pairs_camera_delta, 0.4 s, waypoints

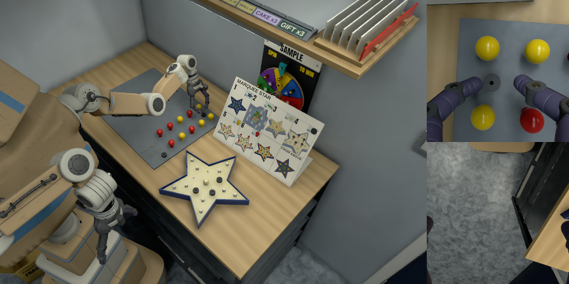R -254 250 877, -1 64 77, 41 -70 58, 126, tips 0 -74 146, 0 74 147. L -52 -160 1542, 27 79 55, -65 58 -50, 31, tips 0 24 146, 0 -24 147. Base. Camera 1158, 1 -64 -77

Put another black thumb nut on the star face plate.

R: position x=+0 y=+1 z=+0 rotation rx=+0.0 ry=+0.0 rz=+0.0 | L: position x=+2 y=-7 z=+8 rotation rx=+0.8 ry=+0.0 rz=-0.3 grip=+1 thumb thumb_x=+0 thumb_y=+1 thumb_z=+0 index index_x=+0 index_y=+0 index_z=+0 | base forward=+0 left=+0 turn_left=+0.0
